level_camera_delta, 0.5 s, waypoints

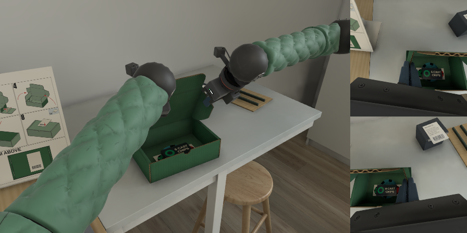R 98 401 739, -34 77 53, 78 -8 62, 2. L -98 402 630, -27 78 57, 94 8 33, 2. Base. Camera 567, 0 52 85, 100 0 0

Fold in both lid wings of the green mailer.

R502534472523530535498 L522534484542470500498 B500500500
